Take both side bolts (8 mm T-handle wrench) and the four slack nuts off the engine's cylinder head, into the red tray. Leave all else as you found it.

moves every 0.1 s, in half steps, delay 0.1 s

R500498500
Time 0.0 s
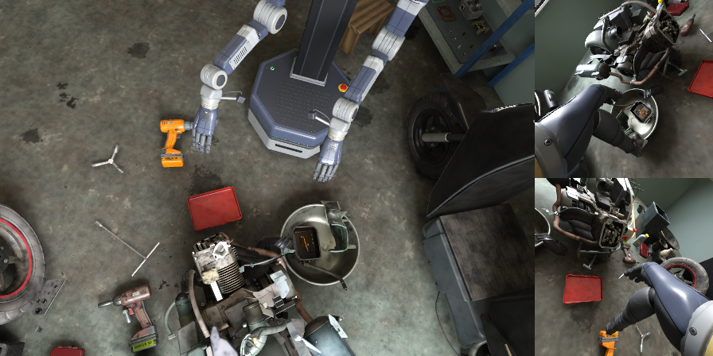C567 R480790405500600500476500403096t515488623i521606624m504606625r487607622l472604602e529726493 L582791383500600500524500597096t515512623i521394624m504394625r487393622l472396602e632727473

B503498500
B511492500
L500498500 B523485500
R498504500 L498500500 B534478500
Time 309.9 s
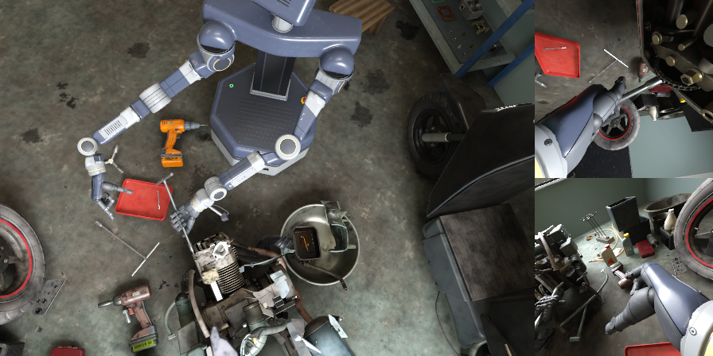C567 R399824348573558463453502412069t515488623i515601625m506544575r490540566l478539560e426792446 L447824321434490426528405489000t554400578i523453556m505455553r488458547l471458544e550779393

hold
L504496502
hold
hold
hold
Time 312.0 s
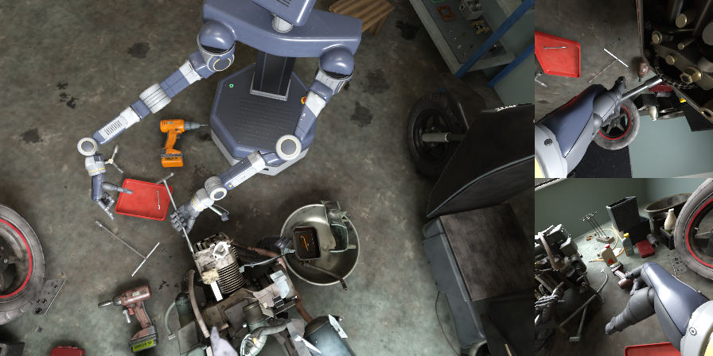C567 R399824348573558463453502412069t515488623i515601625m506544575r490540566l478539560e426792446 L447824321434490426528405488000t554400578i523453557m505455553r488458547l471458544e551779393

hold
hold
hold
hold
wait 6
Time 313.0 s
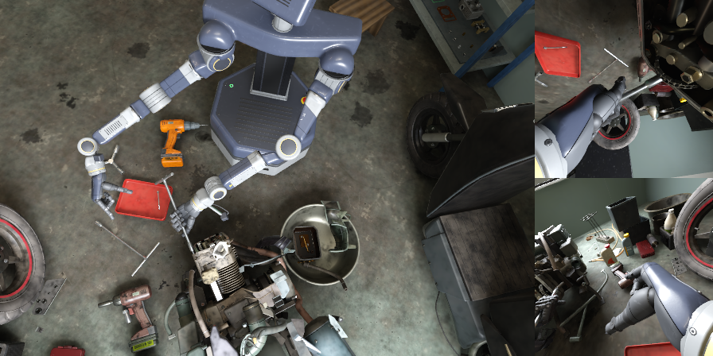C567 R399824348573558463453502412069t515488623i515601625m506544575r490540566l478539560e426792446 L447824322434490426528405488000t554400578i523453557m505455553r488458547l471458544e551779393

hold
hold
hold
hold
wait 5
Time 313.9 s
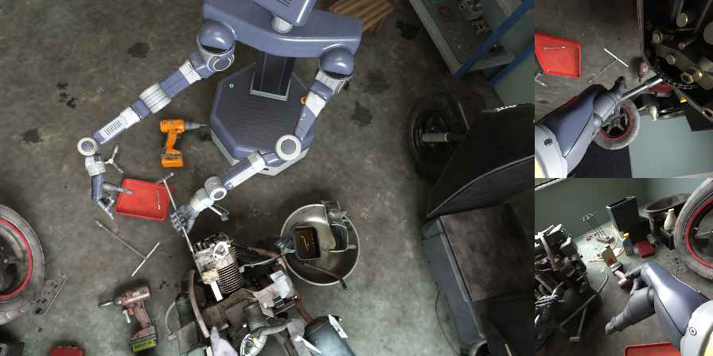C567 R399824348573558463453502412069t515488623i515601625m506544575r490540566l478539560e426792446 L447824322434490426528405488000t554400578i523453557m505455553r488458547l471458544e551779393

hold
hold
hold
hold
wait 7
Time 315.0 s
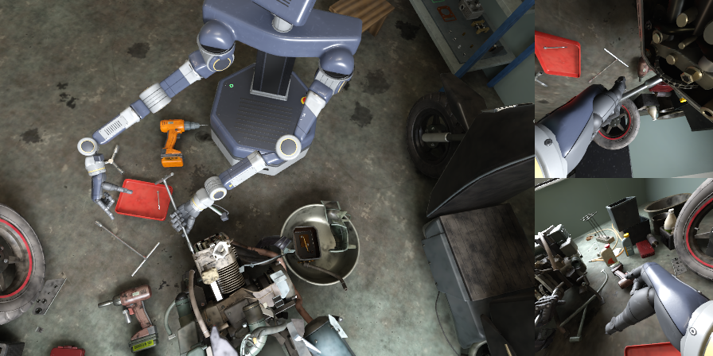C567 R399824348573558463453502412069t515488623i515601625m506544575r490540566l478539560e426792446 L447824322434490426528405488000t554400578i523453557m505455553r488458547l471458544e551779393

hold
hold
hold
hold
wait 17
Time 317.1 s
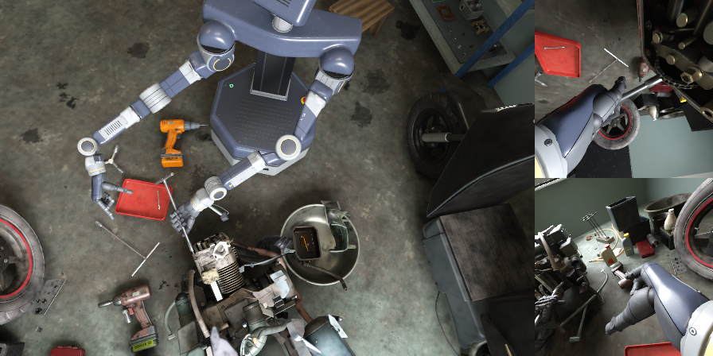C567 R399824348573558463453502412069t515488623i515601625m506544575r490540566l478539560e426792446 L447824322434490426528405488000t554400578i523453557m505455553r488458547l471458544e551779393

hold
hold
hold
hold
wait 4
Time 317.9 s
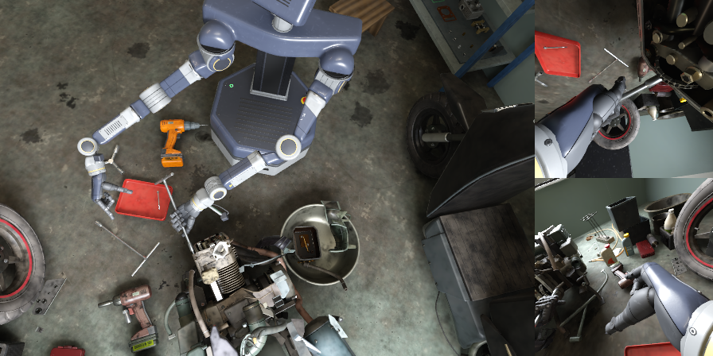C567 R399824348573558463453502412069t515488623i515601625m506544575r490540566l478539560e426792446 L447824322434490426528405488000t554400578i523453557m505455553r488458547l471458544e551779393

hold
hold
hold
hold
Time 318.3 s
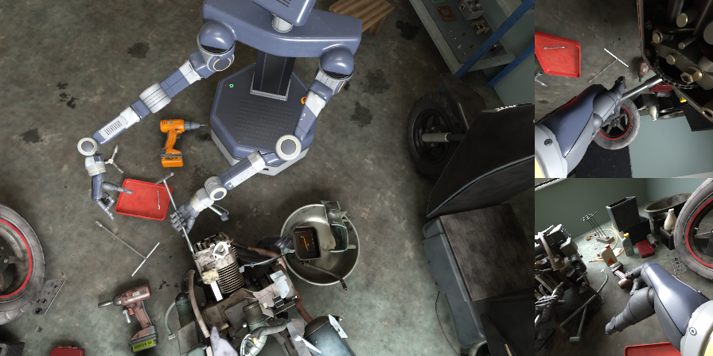C567 R399824348573558463453502412069t515488623i515601625m506544575r490540566l478539560e426792446 L447824322434490426528405488000t554400578i523453557m505455553r488458547l471458544e551779393

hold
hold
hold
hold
